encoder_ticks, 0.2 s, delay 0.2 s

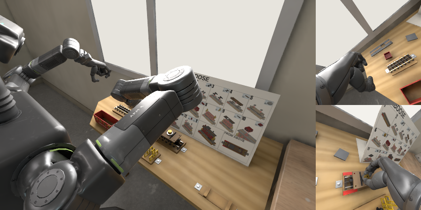R joints 111 8 -111 104 71 -92 132, 462 -11 77, 4 1 -100, 82 -57 2, 9, tips 15 35 124, 24 58 125, 7 60 125, -10 43 56, -22 42 51. L joints 79 73 -51 120 72 -86 43, 449 327 197, 0 0 -100, -100 0 0, 23, tips 17 -20 106, 17 -74 107, 6 -44 74, -10 -40 66, -21 -39 59. Torso joints 262. Base. Camera 26 -451 586, 62 55 -56, 65 -76 -3
3305,2140,782,3235,2858,1006,3550,9,15,35,124,24,58,125,7,60,125,-10,43,56,-22,42,51,2941,2874,1462,3412,2866,1066,2535,23,17,-20,106,17,-74,107,6,-44,74,-10,-40,66,-21,-39,59,262,0,0,2048

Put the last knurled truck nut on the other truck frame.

3270,2064,803,3087,2987,873,3729,12,15,34,124,24,59,125,6,62,125,-10,43,56,-21,41,51,2939,2873,1461,3413,2864,1068,2537,24,16,-20,107,17,-74,107,6,-44,74,-10,-40,66,-21,-39,59,264,0,0,2048
